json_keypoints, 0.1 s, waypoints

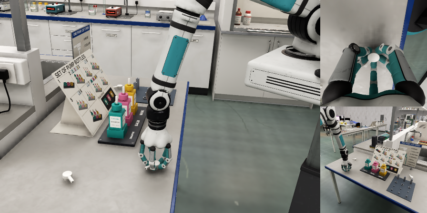R 375 365 16, 0 0 -100, -88 48 0, 24, tips 0 -20 146, 19 -6 146, 12 16 146, -12 16 146, -19 -6 146. Base. Camera -166 1035 633, 56 -71 -42, -77 -63 4
{"arm": {"points": [374.7, 364.9, 135.6, 393.9, 354.4, 15.6, 355.5, 375.6, 15.6], "thumb": [0.0, -19.8, 145.5], "index": [19.2, -6.0, 145.6], "middle": [11.7, 16.4, 145.9], "ring": [-11.6, 16.3, 145.7], "little": [-18.9, -5.9, 145.7]}, "base": [0.0, 0.0, 0.000]}

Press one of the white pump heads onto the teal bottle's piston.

{"arm": {"points": [374.9, 365.5, 135.9, 387.1, 357.9, 15.8, 361.7, 372.4, 15.9], "thumb": [0.0, 5.2, 128.5], "index": [-15.8, 4.9, 117.6], "middle": [-10.3, -13.6, 116.9], "ring": [9.4, -13.7, 117.7], "little": [16.1, 5.2, 117.7]}, "base": [0.3, 0.0, 0.000]}
